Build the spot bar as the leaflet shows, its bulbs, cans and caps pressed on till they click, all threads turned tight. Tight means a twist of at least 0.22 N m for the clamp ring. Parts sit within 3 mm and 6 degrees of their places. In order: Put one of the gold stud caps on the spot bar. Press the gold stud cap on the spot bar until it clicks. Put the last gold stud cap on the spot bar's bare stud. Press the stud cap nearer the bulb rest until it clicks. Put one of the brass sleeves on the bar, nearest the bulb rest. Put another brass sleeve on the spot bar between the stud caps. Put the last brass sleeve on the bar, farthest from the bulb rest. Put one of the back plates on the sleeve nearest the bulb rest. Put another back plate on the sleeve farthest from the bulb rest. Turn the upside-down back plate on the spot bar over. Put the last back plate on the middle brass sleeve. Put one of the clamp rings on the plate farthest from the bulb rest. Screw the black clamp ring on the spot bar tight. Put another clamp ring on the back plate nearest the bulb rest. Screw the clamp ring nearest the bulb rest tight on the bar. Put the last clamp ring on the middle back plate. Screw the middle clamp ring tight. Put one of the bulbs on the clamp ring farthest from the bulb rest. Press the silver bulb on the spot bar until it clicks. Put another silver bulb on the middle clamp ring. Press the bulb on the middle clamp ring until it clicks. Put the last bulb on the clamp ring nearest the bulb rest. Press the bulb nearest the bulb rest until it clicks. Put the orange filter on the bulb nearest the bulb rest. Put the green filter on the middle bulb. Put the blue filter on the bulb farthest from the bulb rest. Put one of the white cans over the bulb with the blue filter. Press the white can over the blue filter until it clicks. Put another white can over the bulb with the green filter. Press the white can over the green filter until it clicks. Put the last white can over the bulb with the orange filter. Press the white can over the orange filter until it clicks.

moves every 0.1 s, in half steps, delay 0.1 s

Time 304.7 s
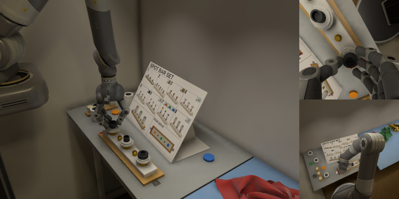C526 R456642485500600500401500514032t500474676i530522677m500529679r470520677e445480452

R498502499500612500500
R498502501500612500500t500503499m500493498
R500500500500612500500m500492498
R499500498500612500500t500506499i500499500m500491498r500499500
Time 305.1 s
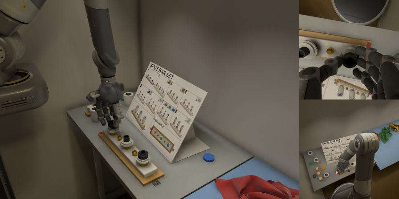C526 R456642484500600500445500583032t500473676i530522677m500528679r470521678e442478460

R498502501500612500500t500508498i500498500m500490498r500498500
R498502501501610502500
R498502501501610502500t500506498m500492498
R498502501500610500500t500504499i500501500r500501500
